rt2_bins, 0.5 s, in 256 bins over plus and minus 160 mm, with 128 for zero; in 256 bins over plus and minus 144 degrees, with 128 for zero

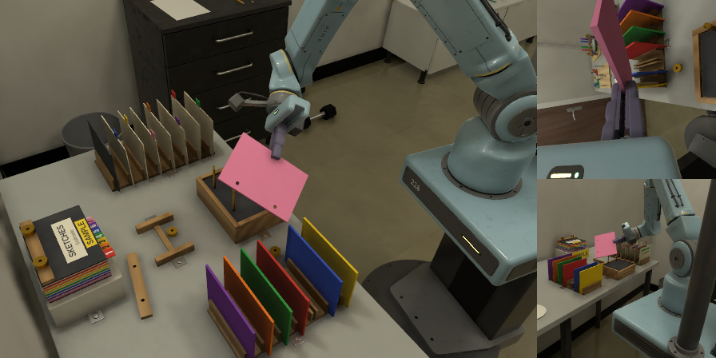R 510 -99 956, 49 76 -42, 19 -57 -80, 3. Base. Camera 806 508 1507, -32 -67 -67, -92 39 5

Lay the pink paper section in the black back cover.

0 122 83 97 147 136 105 255 128 128 128
